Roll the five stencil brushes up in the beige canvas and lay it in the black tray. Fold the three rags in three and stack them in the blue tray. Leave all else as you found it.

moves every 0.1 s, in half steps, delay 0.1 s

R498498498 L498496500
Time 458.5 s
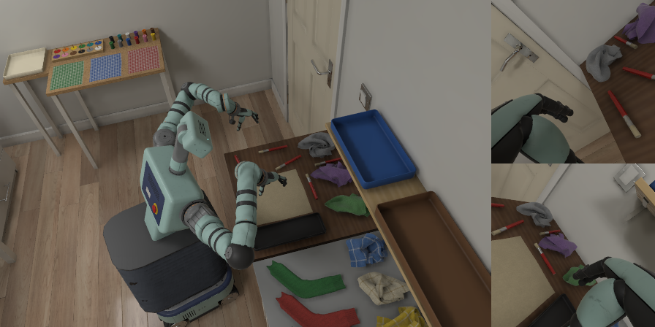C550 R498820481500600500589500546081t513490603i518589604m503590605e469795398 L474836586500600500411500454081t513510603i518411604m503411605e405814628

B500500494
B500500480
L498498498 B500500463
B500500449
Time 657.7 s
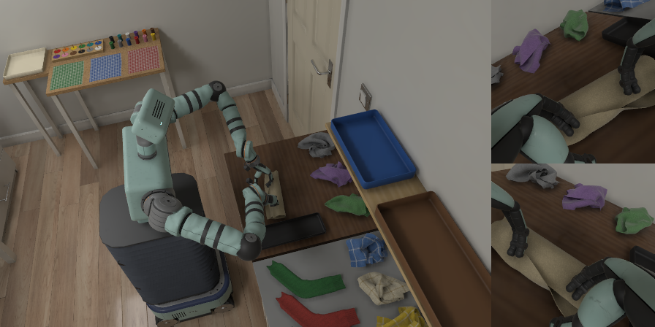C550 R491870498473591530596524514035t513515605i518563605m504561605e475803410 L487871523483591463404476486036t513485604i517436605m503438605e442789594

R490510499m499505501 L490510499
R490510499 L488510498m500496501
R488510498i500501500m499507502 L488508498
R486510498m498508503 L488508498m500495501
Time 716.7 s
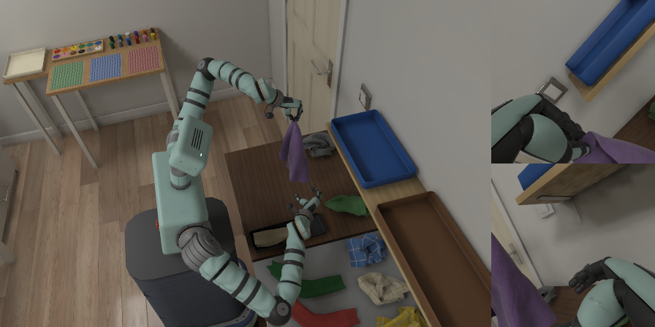C550 R531828479474534590595491530054t513506605i518573605m504573605e496823363 L525770524517598504404518478000t513471605i518459605m506459606e442741571

hold
hold
hold
hold
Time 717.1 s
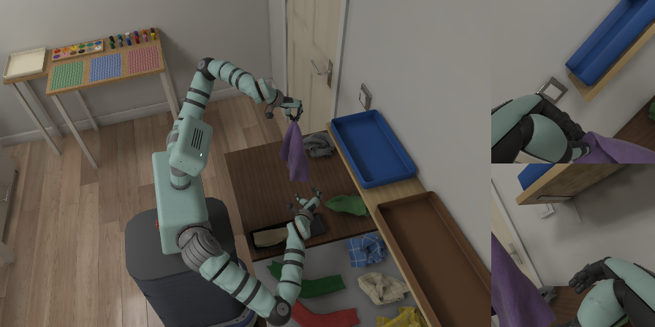C550 R531828479474534590595491530054t513506605i518573605m504573605e496823363 L525770524517598504404518478000t513471605i518459605m506459606e442741571

hold
hold
hold
hold
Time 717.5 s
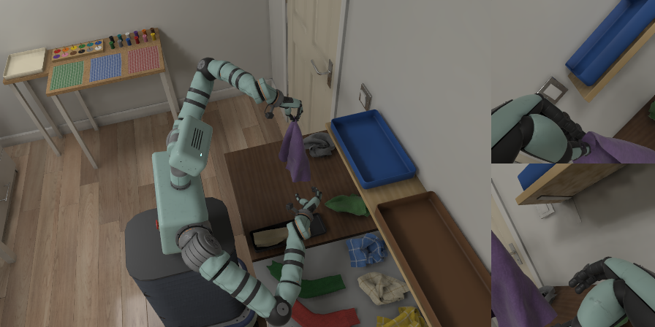C550 R531828479474534590595491530054t513506605i518573605m504573605e496823363 L525770524517598504404518478000t513471605i518459605m506459606e442741571

hold
hold
hold
hold
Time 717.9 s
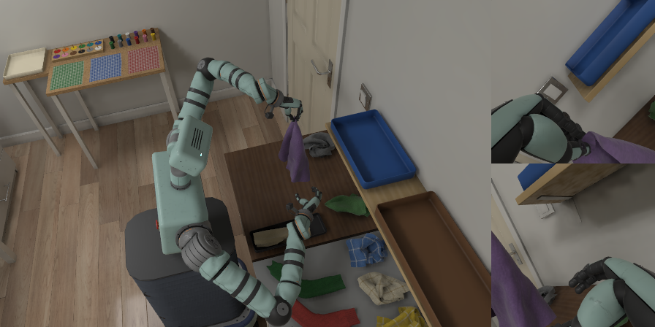C550 R531828479474534590595491530054t513506605i518573605m504573605e496823363 L525770524517598504404518478000t513471605i518459605m506459606e442741571

hold
hold
hold
hold
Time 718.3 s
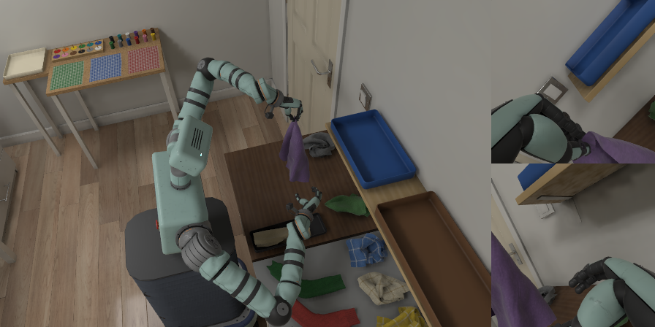C550 R531828479474534590595491530054t513506605i518573605m504573605e496823363 L525770524517598504404518478000t513471605i518459605m506459606e442741571

hold
hold
L496496499508512503500
L494496499513524506500
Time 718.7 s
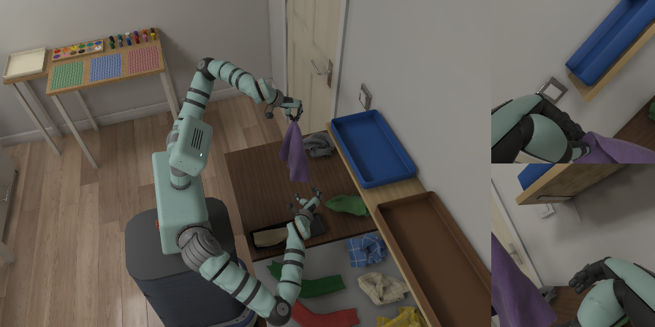C550 R531828479474534590595491530054t513506605i518573605m504573605e496823363 L524770524517598505404517479000t513471605i518459605m506459606e442741571

L492498499515528508500
L492498499517526509500
L492498499517526509500
L492496499517528509500
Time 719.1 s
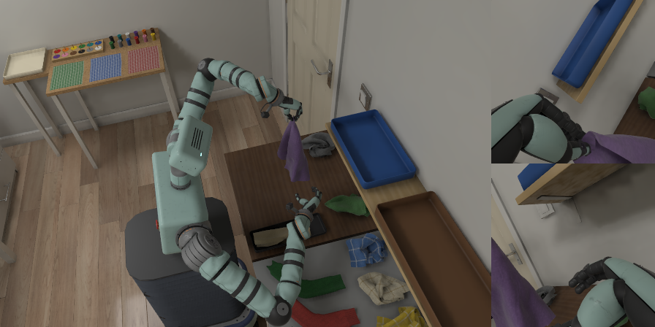C550 R531828479474534590595491530054t513506605i518573605m504573605e496823363 L523770525512598515401512504000t513471605i518459605m506459606e443743571

L490496499517528507500
L490498499515526506500
L492498497515526508500
L492496497517526509500
